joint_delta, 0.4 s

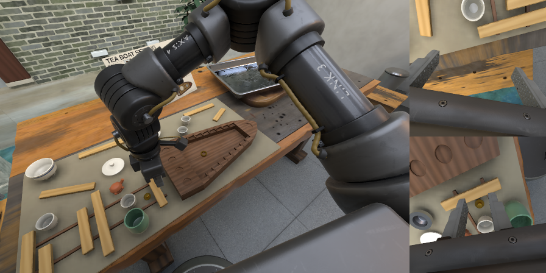R joints 119 -6 -112 109 -57 20 111, 403 26 114, -1 -1 -100, -100 -9 1, 32. L joints 138 61 -136 125 -76 16 -135, 400 430 144, 0 0 -100, -98 21 0, 110. Torso joints 629. Base. Head -19 46. Camera 126 -25 545, 66 -22 -72, -32 -95 0

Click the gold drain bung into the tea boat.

R452413471405517480383500 L500499501501500501502500 B500500500 E500500
